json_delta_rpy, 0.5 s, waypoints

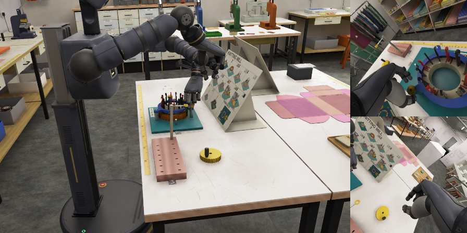R 546 -374 318, 0 0 -100, 91 42 0, 4, tips 15 33 125, 16 61 125, 6 43 74, -10 40 66, -21 39 59. L 478 -55 77, 0 0 -100, 34 94 0, 39, tips 13 -17 125, 24 -71 125, 6 -71 125, -10 -40 66, -21 -40 59. Base. Camera 479 -1386 629, -5 91 -41, 100 4 -3

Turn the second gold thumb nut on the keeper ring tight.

{"right": {"position": {"x": 0.2, "y": -0.3, "z": -0.3}, "grip": 0.05, "thumb": {"thumb_x": 0.0, "thumb_y": -0.6, "thumb_z": 0.0}, "index": {"index_x": -0.6, "index_y": 0.4, "index_z": 0.0}, "middle": {"middle_x": -0.1, "middle_y": -0.1, "middle_z": 0.0}, "ring": {"ring_x": -0.1, "ring_y": 0.7, "ring_z": -0.8}, "little": {"little_x": -0.3, "little_y": 0.2, "little_z": -0.6}}, "left": {"position": {"x": -26.2, "y": -2.3, "z": 0.7}, "grip": 0.32, "thumb": {"thumb_x": 0.4, "thumb_y": -8.0, "thumb_z": -0.8}, "index": {"index_x": 0.0, "index_y": -0.1, "index_z": 0.0}, "middle": {"middle_x": 0.0, "middle_y": 0.1, "middle_z": 0.0}, "ring": {"ring_x": 0.0, "ring_y": 0.0, "ring_z": -0.2}, "little": {"little_x": 0.3, "little_y": 0.0, "little_z": -0.1}}, "base": {"forward": -0.1, "left": 0.0, "turn_left": 0.0}}
